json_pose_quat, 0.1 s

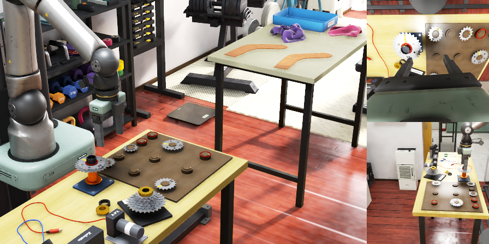R 386 3 129, 0 -1 -100, -9 100 -1, 81. Camera 1442 -1097 900, -53 73 -43, 81 58 -1
{"arm": {"position": [0.386, 0.003, 0.129], "rotation": [0.001, -0.045, 0.999, -0.003], "gripper": 0.081}}

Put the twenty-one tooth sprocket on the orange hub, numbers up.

{"arm": {"position": [0.397, 0.055, 0.119], "rotation": [0.000, -0.076, 0.997, 0.001]}}
